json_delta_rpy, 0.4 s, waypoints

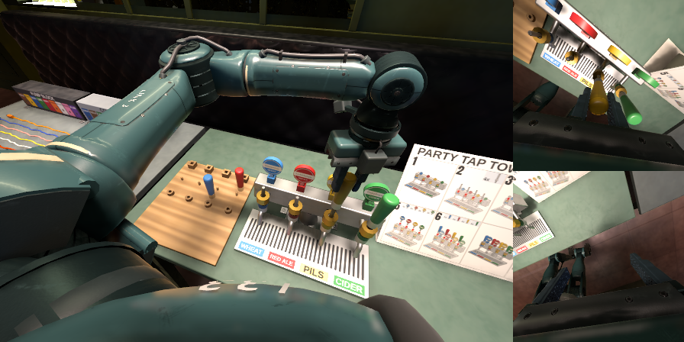R 309 -368 384, 0 0 -100, 0 -100 0, 110. L 431 33 265, 0 0 -100, 56 -83 0, 29. Base. Head 32 45. Camera 98 43 584, 60 37 -71, 52 -85 0

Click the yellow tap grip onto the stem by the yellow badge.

{"right": {"position": {"x": -0.2, "y": -0.2, "z": 0.2}}, "left": {"position": {"x": -0.1, "y": -0.2, "z": -5.1}, "grip": 0.01}, "base": {"forward": -0.2, "left": -0.2, "turn_left": 0.0}, "head": {"pan": -0.1, "tilt": 0.0}}
